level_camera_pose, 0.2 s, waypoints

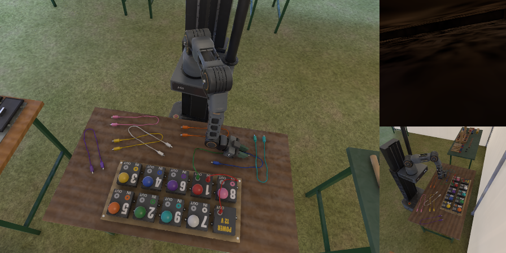R 311 1031 502, 90 39 -19, 20 0 98, 27. Base. Camera 1058, 3 84 53, 100 -3 0
R578758375590539481520500598027 B500500500

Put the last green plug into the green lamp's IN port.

R577758375
